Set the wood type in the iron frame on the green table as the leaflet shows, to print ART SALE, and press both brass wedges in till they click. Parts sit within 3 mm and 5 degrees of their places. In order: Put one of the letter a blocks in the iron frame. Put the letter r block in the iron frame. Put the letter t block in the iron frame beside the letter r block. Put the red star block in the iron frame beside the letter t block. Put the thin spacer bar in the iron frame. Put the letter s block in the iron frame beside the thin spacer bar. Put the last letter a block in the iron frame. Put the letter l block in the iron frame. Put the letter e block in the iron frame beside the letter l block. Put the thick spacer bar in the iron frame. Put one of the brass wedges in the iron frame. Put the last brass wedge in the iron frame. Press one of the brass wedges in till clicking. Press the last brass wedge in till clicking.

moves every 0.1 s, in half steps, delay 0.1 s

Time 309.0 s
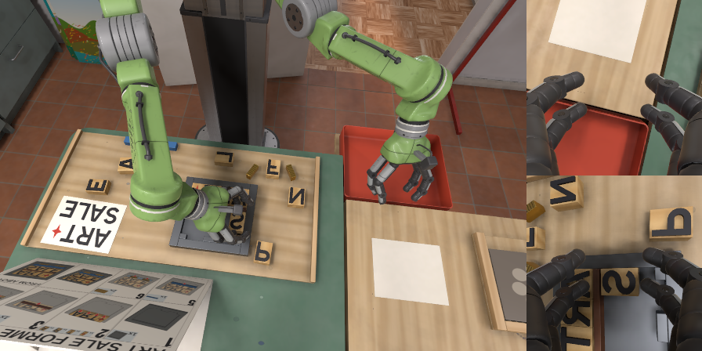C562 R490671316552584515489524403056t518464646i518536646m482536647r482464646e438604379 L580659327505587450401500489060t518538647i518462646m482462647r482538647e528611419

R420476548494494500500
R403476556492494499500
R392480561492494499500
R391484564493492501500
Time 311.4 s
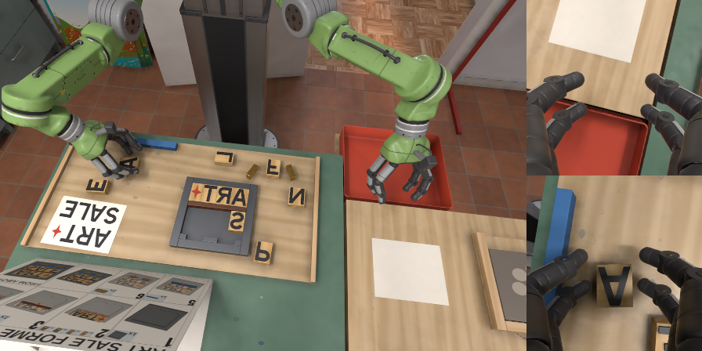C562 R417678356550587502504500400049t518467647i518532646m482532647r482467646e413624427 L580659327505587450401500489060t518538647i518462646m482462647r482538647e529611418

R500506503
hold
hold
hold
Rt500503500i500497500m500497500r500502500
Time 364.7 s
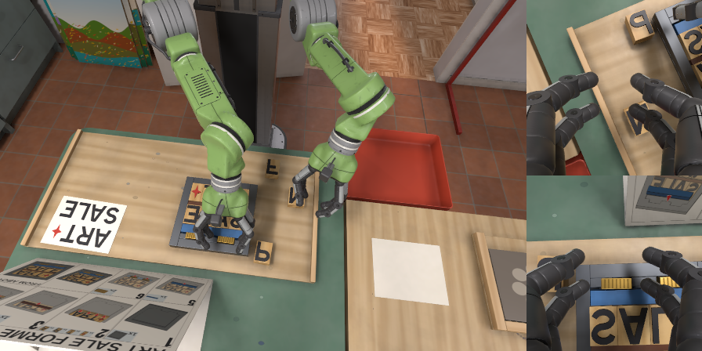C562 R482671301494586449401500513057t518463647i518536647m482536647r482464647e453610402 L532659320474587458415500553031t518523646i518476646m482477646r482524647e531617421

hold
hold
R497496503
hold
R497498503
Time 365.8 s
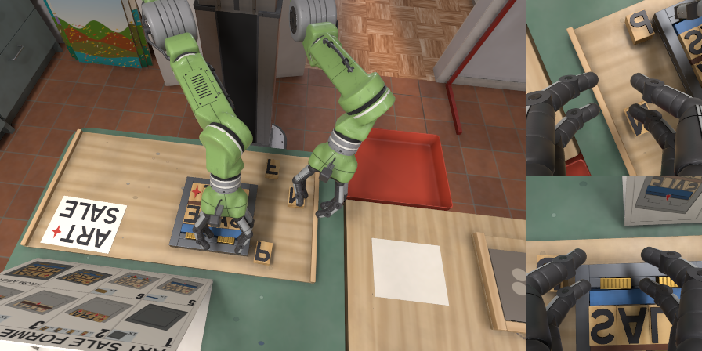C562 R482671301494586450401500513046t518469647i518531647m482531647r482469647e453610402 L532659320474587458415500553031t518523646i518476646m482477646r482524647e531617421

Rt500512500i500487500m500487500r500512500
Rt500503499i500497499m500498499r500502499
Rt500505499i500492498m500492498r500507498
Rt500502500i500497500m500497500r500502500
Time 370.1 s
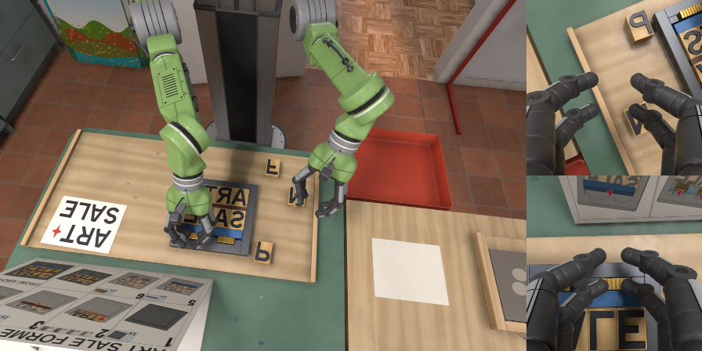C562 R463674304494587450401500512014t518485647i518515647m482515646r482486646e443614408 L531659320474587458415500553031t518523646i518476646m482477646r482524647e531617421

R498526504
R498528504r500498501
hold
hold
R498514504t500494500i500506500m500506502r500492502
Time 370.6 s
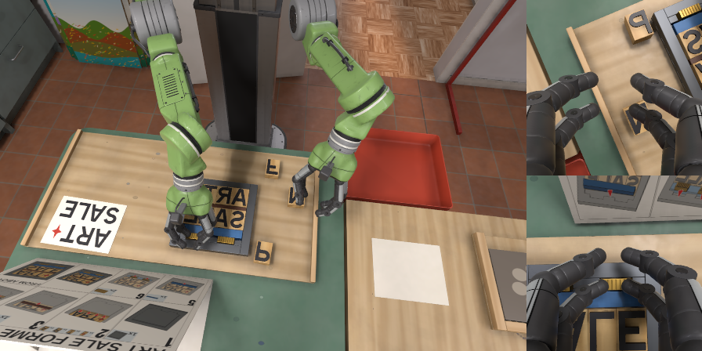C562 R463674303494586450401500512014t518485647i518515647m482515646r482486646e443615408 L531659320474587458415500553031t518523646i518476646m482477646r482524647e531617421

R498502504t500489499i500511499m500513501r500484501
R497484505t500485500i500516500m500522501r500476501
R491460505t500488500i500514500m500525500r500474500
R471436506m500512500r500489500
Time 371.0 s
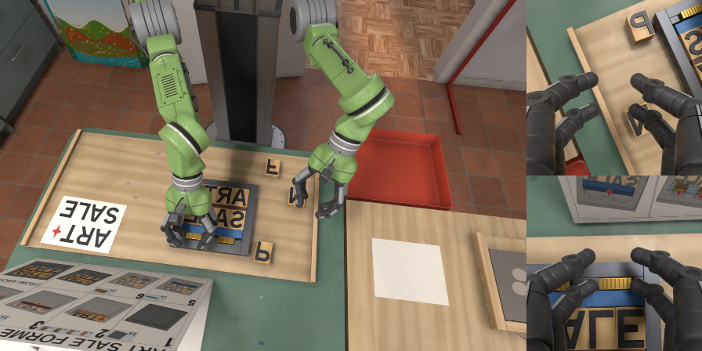C562 R463673304494587451401500512039t518472647i518527647m482530647r482469647e443614408 L531659319474587458415500553031t518523646i518476646m482477646r482524647e531617421

R448422510i500504500m500501500r500501500
R422414514m500496500
R405408512m500496500r500505500
R401418511
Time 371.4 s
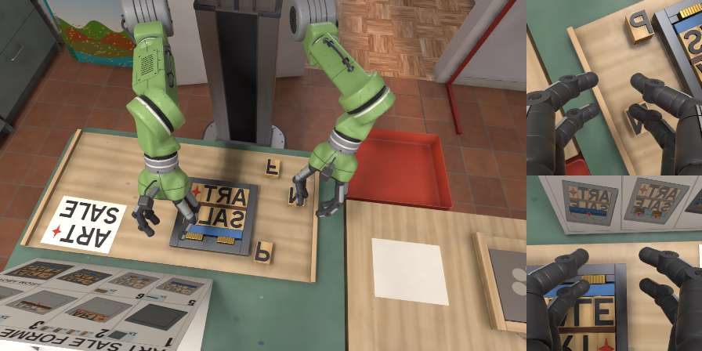C562 R449654306495586450401500512049t518467647i518533647m482534647r482466647e437610412 L532659320474587458415500553031t518523646i518476646m482477646r482524647e531617421

R410434511
R433456510
R457474508
R480486504
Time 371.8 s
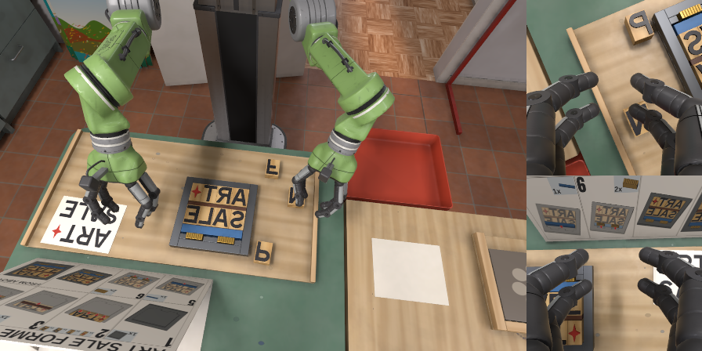C562 R435645307495587450401500512049t518467647i518533647m482534647r482467647e433608414 L531659320474587458415500553031t518523646i518476646m482477646r482524647e531617421

hold
hold
hold
hold
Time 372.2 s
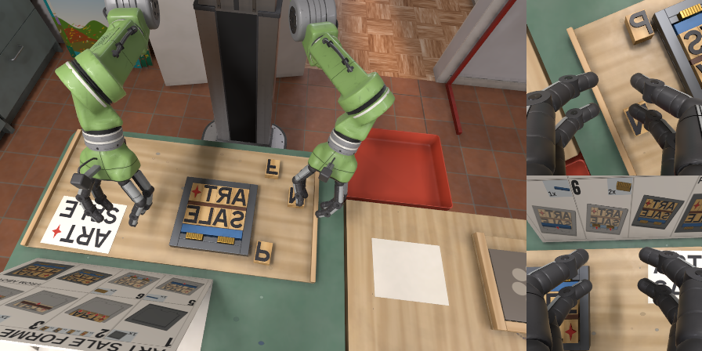C562 R434644307494587451401500512049t518467647i518533647m482533647r482467647e432607413 L531659320474587458415500553031t518523646i518476646m482477646r482524647e531617421

hold
hold
hold
hold
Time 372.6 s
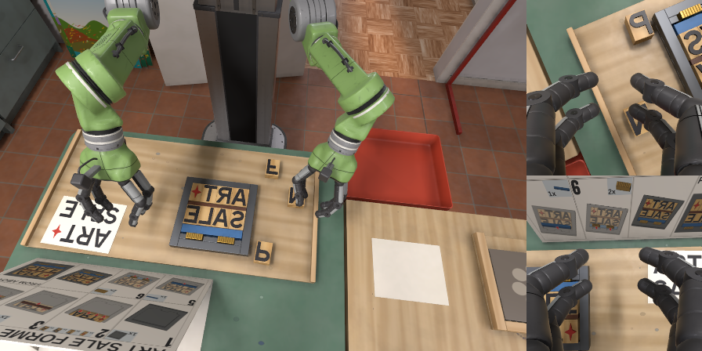C562 R434644307494587451401500512049t518467647i518533647m482533647r482467647e432607413 L531659320474587458415500553031t518523646i518476646m482477646r482524647e531617421

hold
hold
hold
hold
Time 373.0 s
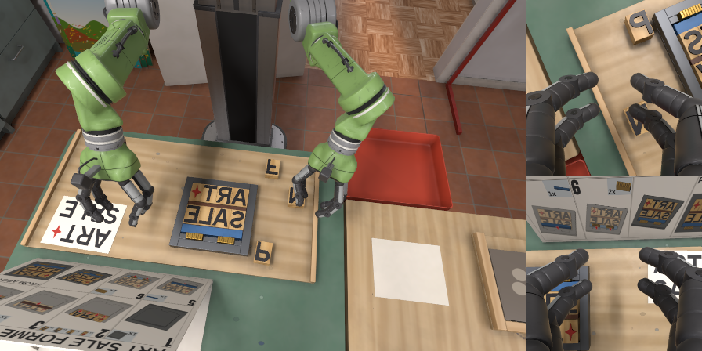C562 R434644307494587451401500512049t518467647i518533647m482533647r482467647e432607413 L531659320474587458415500553031t518523646i518476646m482477646r482524647e531617421

done
